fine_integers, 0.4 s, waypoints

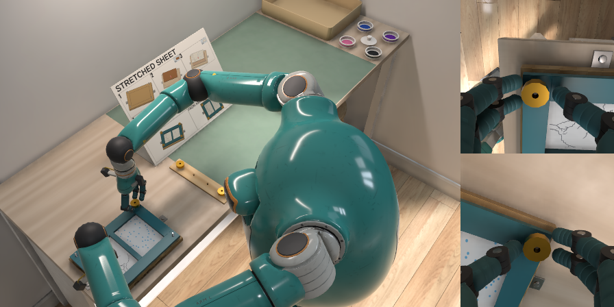R 490 -115 849, 0 0 -100, -18 -98 0, 30, tips 0 -24 145, 12 23 147, -12 23 146. L 487 159 850, 1 1 -100, 82 -58 0, 30, tips 0 24 146, 12 -23 147, -12 -23 147. Base. Camera 102 682 1990, 8 -66 -74, -100 -10 -2
49001,-11489,84904,-31267,2886,-53,2994,0,-2422,14504,1151,2291,14704,-1152,2273,14647,48672,15901,85011,-27805,-14393,-177,2996,0,2419,14551,1152,-2298,14662,-1152,-2276,14684,0,0,0

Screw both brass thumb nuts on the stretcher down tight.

49063,-11445,84949,-29454,-10937,-64,2981,0,-2434,14502,1152,2302,14698,-1151,2284,14641,48693,15937,84922,-18869,-25119,-294,2999,0,2414,14557,1151,-2309,14657,-1152,-2286,14678,-6,-9,1
